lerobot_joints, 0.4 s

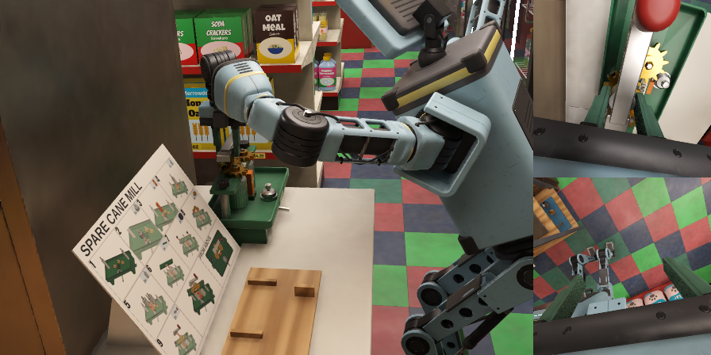R joints 42 130 26 121 -35 97 -140, 293 -318 299, 0 0 -100, 0 -100 0, 110. L joints 143 52 -94 87 -76 104 141, 541 341 179, 1 -1 -100, -97 -25 0, 33. Torso joints 367. Base. Camera -140 1485 741, 41 -80 -44, -90 -42 -7
{"right_j1.pos": 42.1, "right_j2.pos": 130.1, "right_j3.pos": 26.4, "right_j4.pos": 120.6, "right_j5.pos": -35.5, "right_j6.pos": 97.3, "right_j7.pos": -140.1, "right_grip.pos": 100, "left_j1.pos": 142.6, "left_j2.pos": 51.7, "left_j3.pos": -94.4, "left_j4.pos": 86.9, "left_j5.pos": -76.4, "left_j6.pos": 103.6, "left_j7.pos": 140.6, "left_grip.pos": 30, "t1.pos": 367.4, "forward.pos": 0.0, "left.pos": 0.0, "turn_left.pos": 0.0}

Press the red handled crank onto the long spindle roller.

{"right_j1.pos": 42.1, "right_j2.pos": 130.1, "right_j3.pos": 26.4, "right_j4.pos": 120.6, "right_j5.pos": -35.5, "right_j6.pos": 97.3, "right_j7.pos": -140.1, "right_grip.pos": 100, "left_j1.pos": 142.6, "left_j2.pos": 51.7, "left_j3.pos": -94.4, "left_j4.pos": 86.8, "left_j5.pos": -76.4, "left_j6.pos": 103.6, "left_j7.pos": 140.6, "left_grip.pos": 40, "t1.pos": 367.5, "forward.pos": 0.0, "left.pos": -0.1, "turn_left.pos": 0.0}
